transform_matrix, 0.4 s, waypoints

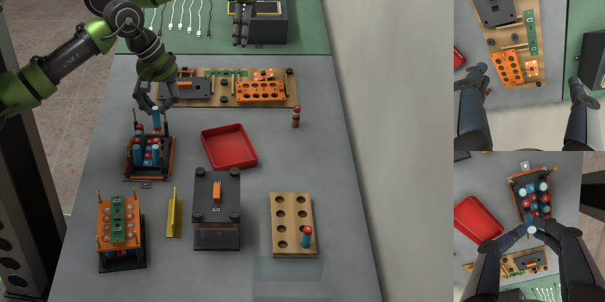R 349 -14 152, -9 0 -100, -100 -3 9, 8, tips 0 -12 145, 12 13 146, -12 13 146. L 502 335 173, 0 0 -100, 9 100 0, 126, tips 0 75 145, 12 -74 147, -12 -74 147. Base. Camera 705 -1015 1004, -14 71 -69, 98 19 0
right matrix: 0.030 -0.995 -0.092 0.349 -1.000 -0.030 -0.004 -0.014 0.001 0.092 -0.996 0.152; gripper: 0.008; thumb: 0.000 -0.012 0.145; index: 0.012 0.013 0.146; middle: -0.012 0.013 0.146
left matrix: -0.996 0.086 0.000 0.502 0.086 0.996 -0.002 0.335 0.000 -0.002 -1.000 0.173; gripper: 0.126; thumb: 0.000 0.075 0.145; index: 0.012 -0.074 0.147; middle: -0.012 -0.074 0.147
base: 0.000 0.000 0.000

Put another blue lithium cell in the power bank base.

right matrix: 0.030 -0.995 -0.092 0.349 -1.000 -0.030 -0.004 -0.015 0.001 0.092 -0.996 0.133; gripper: 0.000; thumb: 0.000 -0.002 0.141; index: 0.012 0.004 0.142; middle: -0.012 0.003 0.142
left matrix: -0.996 0.086 0.001 0.501 0.086 0.996 -0.001 0.335 -0.001 -0.001 -1.000 0.173
